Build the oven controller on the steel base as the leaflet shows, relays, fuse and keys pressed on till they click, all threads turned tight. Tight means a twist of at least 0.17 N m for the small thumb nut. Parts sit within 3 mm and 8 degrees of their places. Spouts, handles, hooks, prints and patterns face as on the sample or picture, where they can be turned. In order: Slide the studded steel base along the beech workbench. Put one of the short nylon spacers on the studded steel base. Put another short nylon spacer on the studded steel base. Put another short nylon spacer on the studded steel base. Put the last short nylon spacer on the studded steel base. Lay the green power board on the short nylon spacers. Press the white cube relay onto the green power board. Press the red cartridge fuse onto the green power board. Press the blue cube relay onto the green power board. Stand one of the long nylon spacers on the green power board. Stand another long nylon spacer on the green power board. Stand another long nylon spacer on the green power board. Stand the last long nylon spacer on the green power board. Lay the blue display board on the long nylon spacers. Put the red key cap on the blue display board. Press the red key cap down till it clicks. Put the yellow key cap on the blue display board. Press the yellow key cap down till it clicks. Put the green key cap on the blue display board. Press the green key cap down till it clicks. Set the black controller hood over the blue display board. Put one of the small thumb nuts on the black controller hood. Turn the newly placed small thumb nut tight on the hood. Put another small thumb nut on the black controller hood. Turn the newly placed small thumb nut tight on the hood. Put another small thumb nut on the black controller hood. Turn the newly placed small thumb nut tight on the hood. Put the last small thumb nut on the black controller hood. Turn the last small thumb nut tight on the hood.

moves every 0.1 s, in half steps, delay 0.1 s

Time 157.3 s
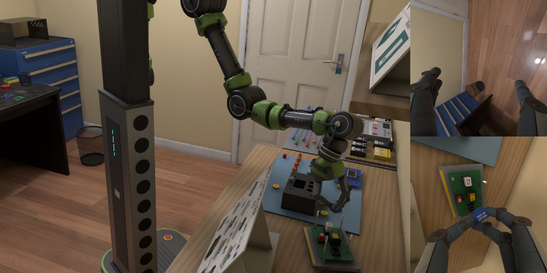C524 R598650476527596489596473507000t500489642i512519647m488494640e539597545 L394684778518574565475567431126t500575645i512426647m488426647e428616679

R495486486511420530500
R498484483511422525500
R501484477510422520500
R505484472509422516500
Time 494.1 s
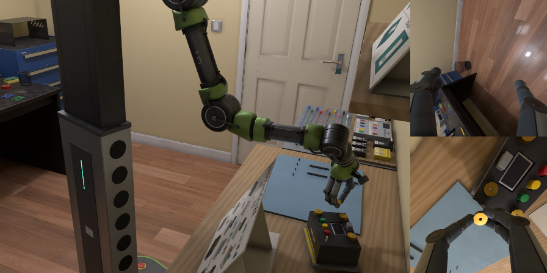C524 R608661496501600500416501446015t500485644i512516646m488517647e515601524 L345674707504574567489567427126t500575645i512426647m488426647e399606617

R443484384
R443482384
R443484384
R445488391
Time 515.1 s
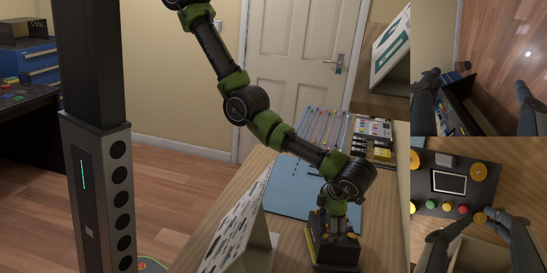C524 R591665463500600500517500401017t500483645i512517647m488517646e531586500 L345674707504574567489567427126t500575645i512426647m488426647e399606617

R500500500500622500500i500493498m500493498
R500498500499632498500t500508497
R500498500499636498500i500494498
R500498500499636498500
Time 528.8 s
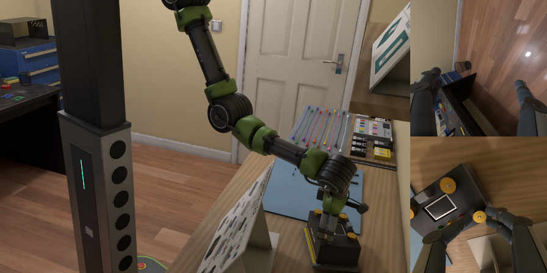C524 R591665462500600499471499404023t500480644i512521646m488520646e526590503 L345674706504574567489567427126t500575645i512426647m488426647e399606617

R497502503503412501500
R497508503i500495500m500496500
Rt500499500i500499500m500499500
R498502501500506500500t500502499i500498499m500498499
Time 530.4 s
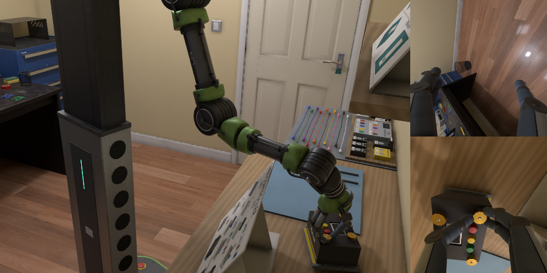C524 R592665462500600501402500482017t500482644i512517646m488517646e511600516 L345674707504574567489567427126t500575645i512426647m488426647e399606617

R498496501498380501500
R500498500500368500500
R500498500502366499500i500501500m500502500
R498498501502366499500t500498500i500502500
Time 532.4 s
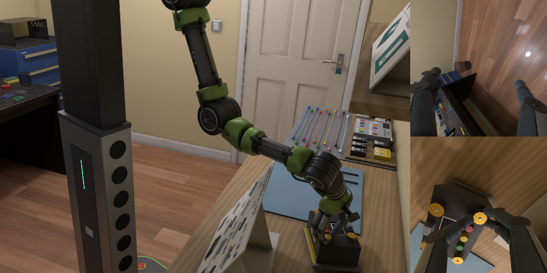C524 R592666462499600500404499473015t500484644i512516646m488516645e512600516 L345674707504574567489567427126t500575645i512426647m488426647e399606617

hold
hold
hold
R498492501t500503499i500497499m500497499
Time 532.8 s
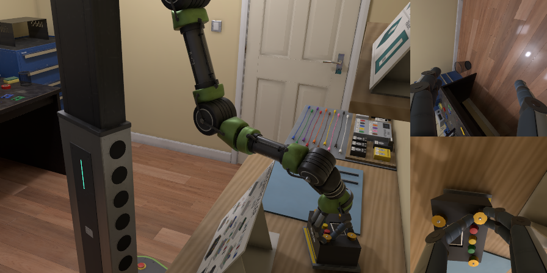C524 R592666462500600500401500485015t500484644i512516646m488516645e511600517 L345674707504574567489567427126t500575645i512426647m488426647e399606617

R496488501500492500500t500499500i500499500m500499500
R496488501500454500500t500498500i500501500m500502500
R496490501500412500500t500498500i500503500m500503500
R498494501500378500500t500498500m500504500
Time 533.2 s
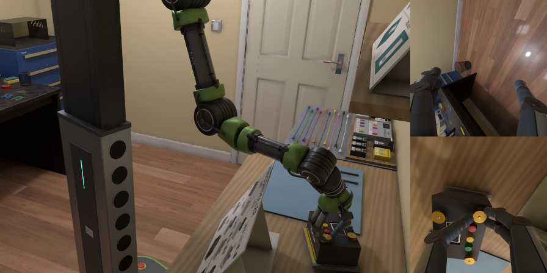C524 R592665463499600500407499464019t500482645i512518646m488517645e513599514 L345674707504574567489567427126t500575645i512426647m488426647e399606617

R498498501500368500500m500502500
R500498500502366499500
R498498501502366499500t500498500i500502500m500501500
R499498503502366499500t500497500
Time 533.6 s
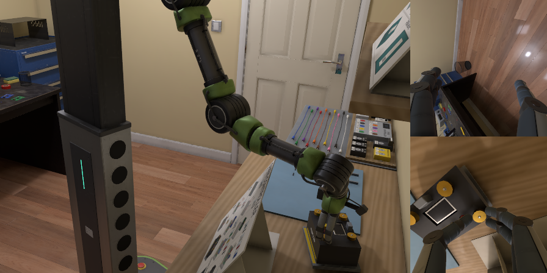C524 R591665462500600499461499408022t500480645i512520646m488519646e523592505 L345674707504574567489567427126t500575645i512426647m488426647e399606617

R497498503502372499500t500502501i500496500m500498501
R497502503503410501500i500496500
R497508503t500503501i500496500m500497501
Rt500503500i500496500m500496500
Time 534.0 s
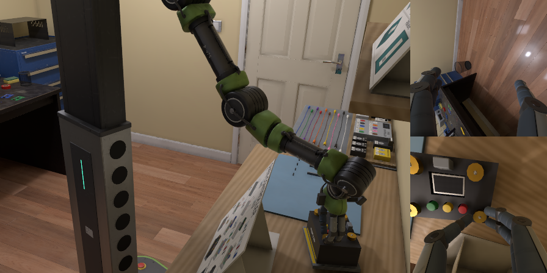C524 R591665463500600500519500402019t500482646i512518646m488518647e532585500 L346674707504574567489567427126t500575645i512426647m488426647e399606617

R499504503500508500500t500502499i500498499m500499499
R500500500500546500500t500505498i500496499m500496499
R500500500498590501500t500506497i500496498m500496498
R500500500498620501500t500506497i500495498m500494498
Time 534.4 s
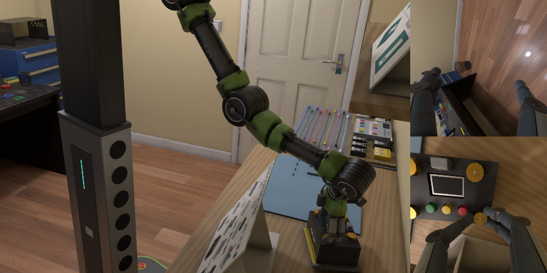C524 R591666463499600500497500400016t500484645i512516646m488517646e529587501 L345674707504574567489567427126t500575645i512426647m488426647e399606617

R500500500499632498500t500507497i500495498m500494498
R502500499499636498500t500507498i500493498m500494498
R502500499499636498500
R499498498499636498500
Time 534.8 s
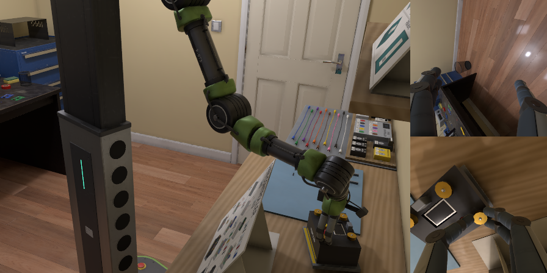C524 R592666463499600500427499432015t500484644i512516646m488516646e518596509 L345674707504574567489567427126t500575645i512426647m488426647e399606617

R498498501499628496500t500506498i500495499m500496499
R498492501499590496500t500502499i500498499m500499499
R498488501499538498500t500499500i500501500m500501500
R498488501500468500500t500498500i500502500m500502500
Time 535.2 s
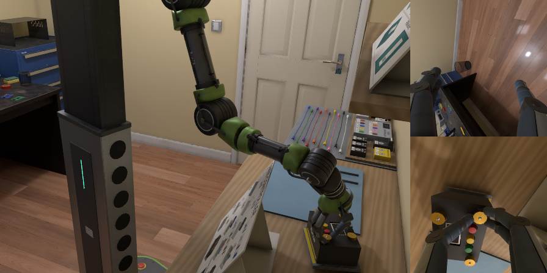C524 R592665462500600500402500483017t500483645i512517646m488517646e511600517 L346674707504574567489567427126t500575645i512426647m488426647e399606617

R496492501498414501500t500497500i500503500m500504500
R498496501499380498500m500503500
R498498501499368498500
R500498500502366499500t500499500
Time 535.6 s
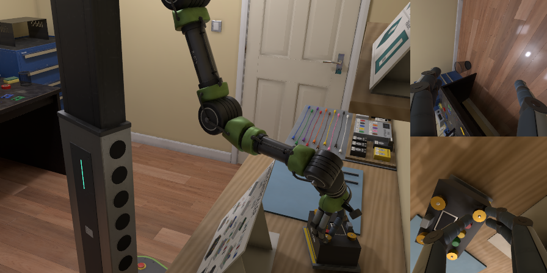C524 R592665463500600499428499430022t500480645i512520646m488520646e517596510 L345674707504574567489567427126t500575645i512426647m488426647e399606617

R498498501503366501500t500498500i500501500m500501500
R498498501503366501500t500497501
R497498503503374501500t500502501i500496500m500497501
R497502503502410499500
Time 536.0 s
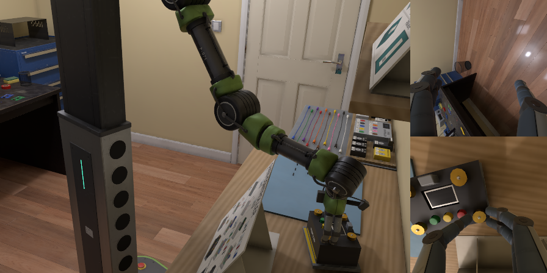C524 R591665462500600500499500400023t500480645i512520646m488520646e529587501 L345673706504574567489567427126t500575645i512426647m488426647e399606617

R497508505t500504500i500496500m500496500
Rt500501500i500499500m500499500
R498504501498508501500t500503499i500498499m500497499
R500500500498546501500t500505498i500496499m500495499
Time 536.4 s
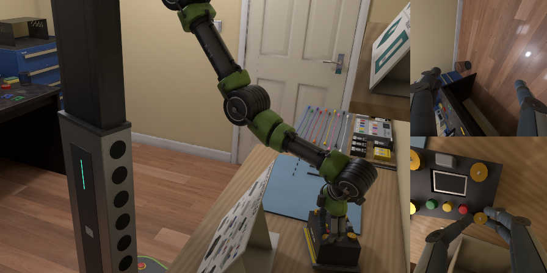C524 R591666463500600500519500402018t500483645i512517646m488518647e532585499 L345674707504574567489567427126t500575645i512426647m488426647e399606617

R500500500498590501500i500495498m500495498
R500500500500620500500t500506498m500495498
R500500500501632497500t500507498i500495499m500494498
R502500499501636497500t500507497i500494498
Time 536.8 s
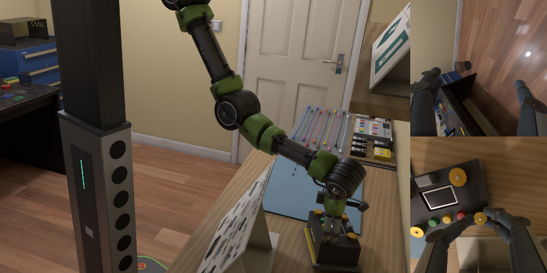C524 R592666463499600499460499408015t500485644i512516646m488516646e523592504 L345674707504574567489567427126t500575645i512426647m488426647e399606617

R500500500499636498500m500494498
R500500500499636498500
R498498501499628498500t500506498i500495498m500495498
R498492501499590498500t500502500i500498500m500498500
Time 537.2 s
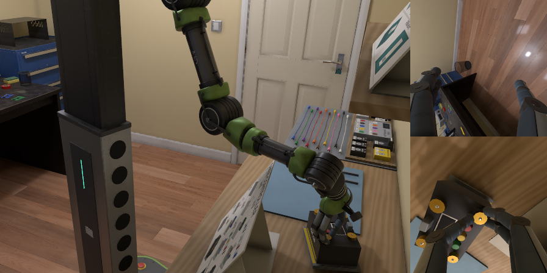C524 R592666462499600500406499465015t500484644i512516646m488516646e513599514 L345674707504574567489567427126t500575645i512426647m488426647e399606617

R498488501499538498500t500499500i500501500m500501500
R498488501499470498500t500498500i500502500m500503500
R496492501498414501500t500497500i500503500m500504500
R498494501500380500500
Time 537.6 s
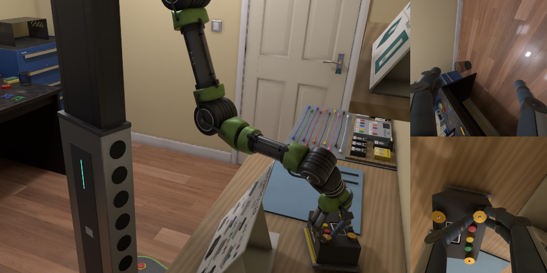C524 R592665463499600500407499463020t500482645i512519646m488519646e513599514 L345674707504574567489567427126t500575645i512426647m488426647e399606617

R498498501500368500500i500502500
R500498500502366499500t500499500
R498498501502366499500t500498500i500501500m500501500
R498498501503366501500t500497500i500501500
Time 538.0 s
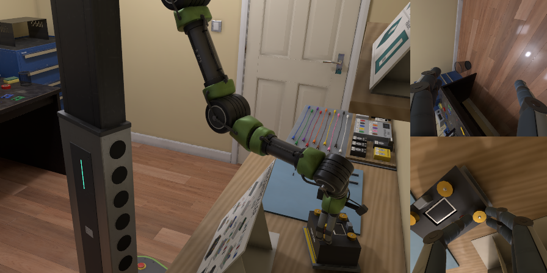C524 R592665462500600499461499408023t500480645i512520646m488521646e523592505 L345674707504574567489567427126t500575645i512426647m488426647e399606617

R497498503503372501500t500502501i500496500m500496500
R497502503503410501500
R497508503t500503501i500496500m500496500
R499508503500488500500t500501500i500499500m500500501
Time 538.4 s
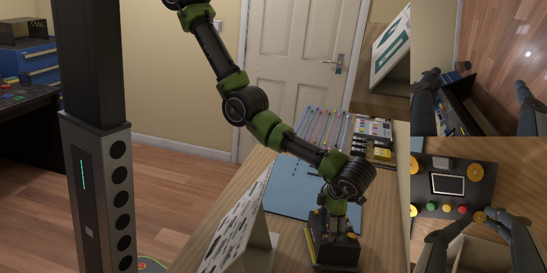C524 R591665463500600500519500402019t500482646i512518646m488518646e532585499 L346674707504574567489567427126t500575645i512426647m488426647e399606617

R499504503500508500500t500503498i500498499m500498499
R498500501499546498500t500506497i500495498m500495498
R500500500499590498500t500508497i500494498m500493498
R500498500500620500500i500494498
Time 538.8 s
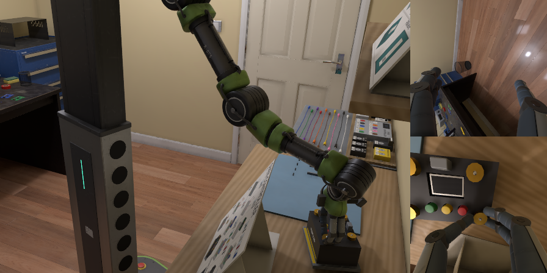C524 R592666463500600500497500400015t500484644i512516646m488517646e529587501 L346673707504574567489567427126t500575645i512426647m488426647e399606617

R500498500500632500500t500508497i500494498m500493498
R502498499500636500500
R500500500499636498500
R499498498499636498500
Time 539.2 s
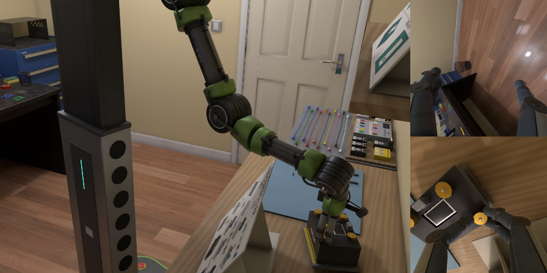C524 R592666463499600500427499431015t500484644i512516646m488517646e518596509 L345674707504574567489567427126t500575645i512426647m488426647e399606617

R498498501499628498500
R497498503499592498500
hold
hold
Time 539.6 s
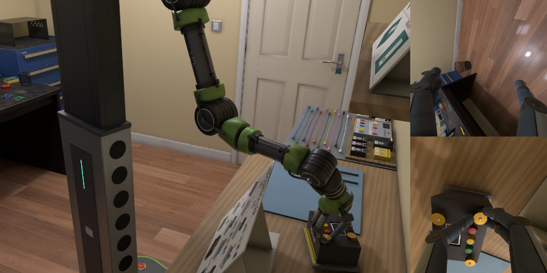C524 R592666462500600500401500484014t500484644i512515645m488517646e511600517 L345674707504574567489567427126t500575645i512426647m488426647e399606617

hold
hold
R497492503t500504499i500498500m500496499
R497488503500492500500t500499500i500499500m500499500
R497488503500454500500t500499500i500501500m500501500
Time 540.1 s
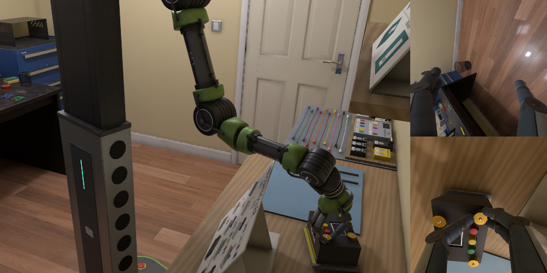C524 R592666462500600500401500485015t500484644i512515646m488517647e511600517 L345673706504574567489567427126t500575645i512426647m488426647e399606617

R497490503500412500500t500498500i500503500m500503500
R497494503498380501500t500497500i500503499m500504500
R499496503500368500500t500498500
R498498501500366500500
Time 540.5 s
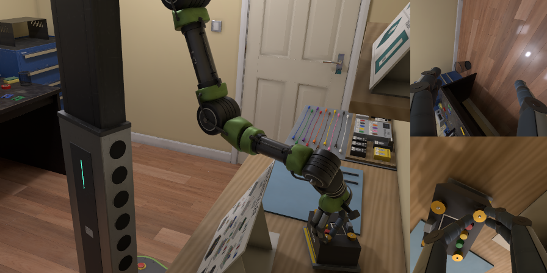C524 R592665463500600499421499438021t500481644i512519646m488520647e517596510 L345674707504574567489567427126t500575645i512426647m488426647e399606617

R500498500503364501500
R498498501503364501500
R498498501503372501500t500501501i500498501m500496500
R497504503502412499500t500502501m500495500
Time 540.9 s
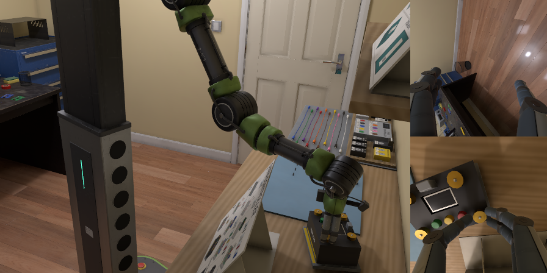C524 R592665463500600499491499400022t500481644i512519645m488521647e529587501 L345673706504574567489567427126t500575645i512426647m488426647e399606617

R495508504t500503501i500497501m500495500
R497508503500488500500t500504501i500496501m500495500
Rt500501500i500499500m500499500
Rt500511495i500492497m500490496
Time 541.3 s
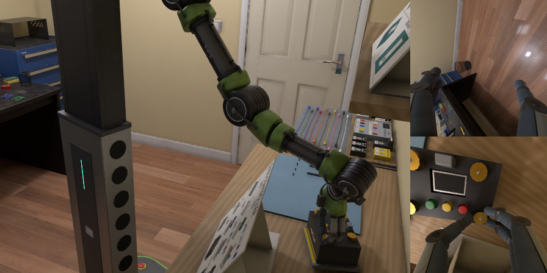C524 R591666463500600500519500402017t500483646i512517647m488517647e532585500 L346674707504574567489567427126t500575645i512426647m488426647e399606617

R499502503500506500500t500521488i500483492m500482492
R499502503500532500500t500527484i500477489m500476489
R500500500500562500500
R500498500500586500500t500526486m500475489
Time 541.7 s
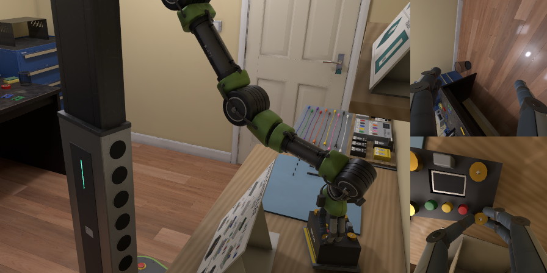C524 R591666463500600499510499401012t500486644i512515645m488516646e530587501 L346674707504574567489567427126t500575645i512426647m488426647e399606617

R500498500500594500500
R500498500501596497500
R500500500501596497500
R500500500499596498500
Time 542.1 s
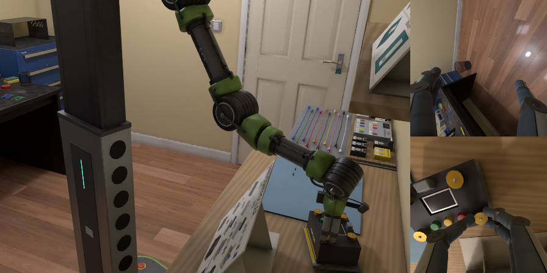C524 R592666463500600500457499409012t500486644i512515645m488516646e522593506 L345674707504574567489567427126t500575645i512426647m488426647e399606617

R498500501500596500500
R498498501500598500500
R496500501501592497500
R495500506501566497500i500484493m500472487
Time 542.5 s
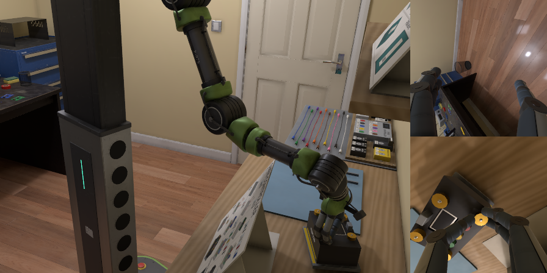C524 R593666462499600500416499447011t500486644i512511644m488518647e515598512 L346673706504574567489567427126t500575645i512426647m488426647e399606617

Ri500488494m500470486
R495500510500512500500i500491496m500469485
hold
hold
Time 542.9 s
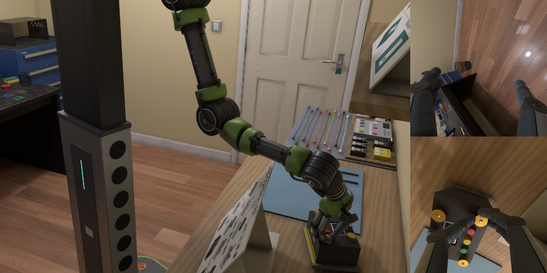C524 R592666462500600500406500465010t500487644i512508643m488520647e513599514 L345673706504574567489567427126t500575645i512426647m488426647e399606617

R496500508t500519490i500493497m500475490
R494500508500500500500t500507497i500498499m500491497
Rt500499500i500501500m500501500
R494500508t500498500i500502500m500501500
R494494508t500497500i500503500m500502500
R494488508500492500500t500496500i500504500m500503500
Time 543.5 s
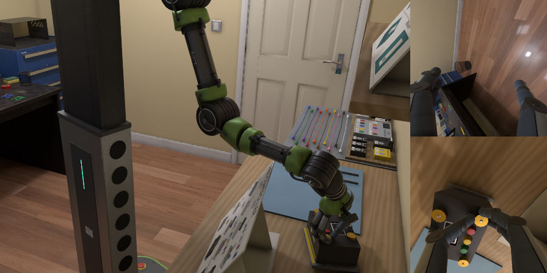C524 R592666462500600500406500466014t500484644i512509644m488522647e513599514 L346673706504574567489567427126t500575645i512426647m488426647e399606617

R494488508500460500500i500504500
R494490508500422500500i500504500m500502500
R494496506501394502500i500502499m500499500
R497498503501382502500
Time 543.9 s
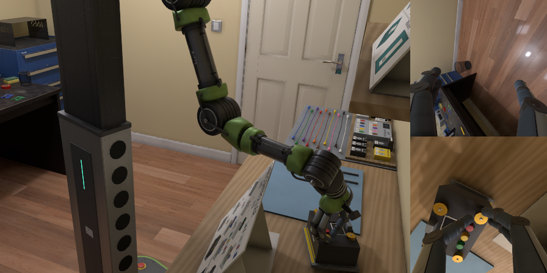C524 R592664463500600500419500442022t500481644i512514644m488525647e517597510 L345674707504574567489567427126t500575645i512426647m488426647e399606617

R498498501500382500500
R500498500502382499500i500499500
R498498501502382499500t500499500i500503501
R498498501501388502500t500500501i500503503m500494499
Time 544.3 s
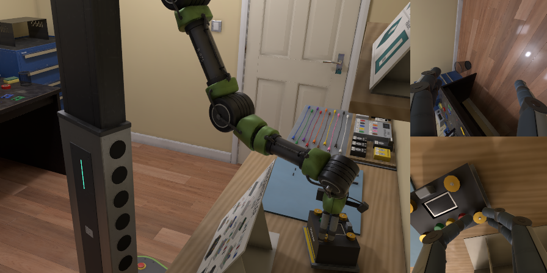C524 R591665463500600499476499403021t500481644i512515643m488523647e527589502 L345674707504574567489567427126t500575645i512426647m488426647e399606617

R497504503501422502500t500501502i500501503m500493499
R497510503m500493499
Rt500498501i500497501m500494500
R498504501t500501500i500499500m500499500
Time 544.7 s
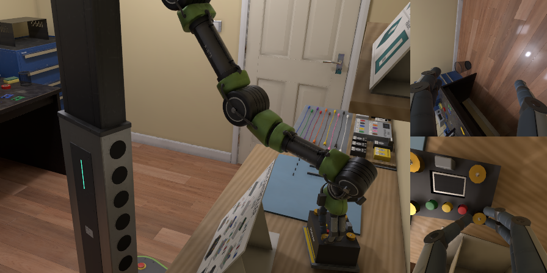C524 R591666463500600500519500402019t500481646i512516647m488518647e532585500 L346674707504574567489567427126t500575645i512426647m488426647e399606617

Rt500510496i500494497m500493497
R499500503500506500500t500519491i500487494m500487494
R501500502500534500500t500521490i500485494m500484493
R500498500499566498500
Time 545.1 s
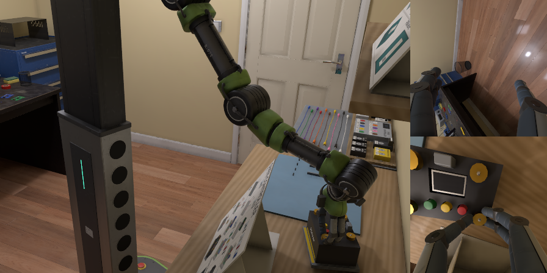C524 R591666463499600500518500402014t500484644i512513645m488516646e532585500 L345674707504574567489567427126t500575645i512426647m488426647e399606617

R502498499499590498500t500520491i500485494m500482493
R500498500499592498500t500523489i500485493m500479491
R500498500502568499500t500525487i500483492m500476489
Rm500472487
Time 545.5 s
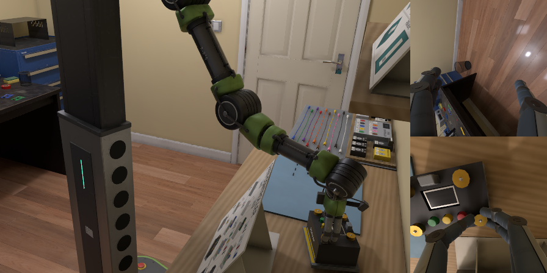C524 R592666463500600499470499405010t500486643i512509644m488518647e524591504 L345674707504574567489567427126t500575645i512426647m488426647e399606617

Rt500524487m500470486
Ri500491496m500469486
Rt500524487i500495498m500469485
Rt500519491i500497499m500476490
